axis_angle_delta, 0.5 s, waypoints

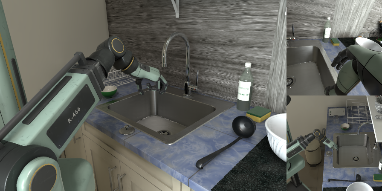R 318 450 352, 5 36 -93, 100 6 7, 53, tips 15 13 124, 24 81 125, 6 82 125, -10 40 66. Camera 340 -344 637, -6 93 -35, 100 5 -6

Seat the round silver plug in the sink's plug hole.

position: -10.9 1.9 -9.8; rotation: -0.95 0.06 0.29 22.4; gripper: 5.5; thumb: 0.0 -0.2 0.0; index: 0.0 0.1 0.0; middle: 0.0 0.0 0.0; ring: 0.0 0.0 0.0
